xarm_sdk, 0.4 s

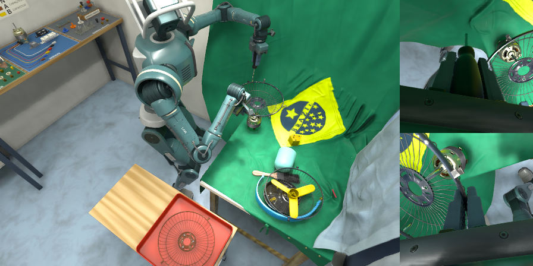R 399 -46 941, 24 32 -92, -57 -72 -40, 5. L 449 234 1047, 0 -1 -100, 45 -89 1, 29. Base. Camera 326 -889 1820, -11 61 -78, 99 13 -4
right.set_servo_cartesian([399.4, -46.1, 941.5, -156.4, 0.9, -38.2])
right.set_gripper_position(42)
left.set_servo_cartesian([448.5, 233.7, 1046.8, 179.4, 0.3, 26.8])
left.set_gripper_position(227)
base.move(0.0, 0.0, 0.0)

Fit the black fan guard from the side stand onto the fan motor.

right.set_servo_cartesian([399.3, -46.7, 941.2, -156.0, 0.9, -38.3])
right.set_gripper_position(2)
left.set_servo_cartesian([448.4, 233.1, 1047.5, 179.5, 0.2, 26.8])
left.set_gripper_position(0)
base.move(-0.1, 0.0, -0.1)
